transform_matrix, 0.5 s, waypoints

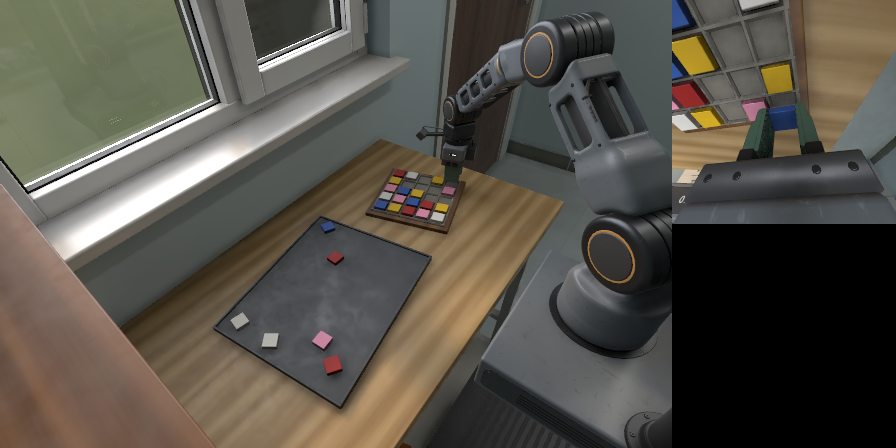R 486 -283 56, 0 1 -100, 27 -96 -1, 29. Base. Camera 106 545 689, 54 -51 -67, -75 -66 -9
matrix: 0.963 0.271 -0.002 0.486 0.271 -0.963 0.009 -0.283 0.001 -0.009 -1.000 0.056; gripper: 0.029
base: 0.000 0.000 0.000

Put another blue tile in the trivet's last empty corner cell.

matrix: 0.960 0.279 0.004 0.486 0.279 -0.960 0.002 -0.283 0.004 -0.001 -1.000 0.040; gripper: 0.024
base: 0.000 0.000 -0.001
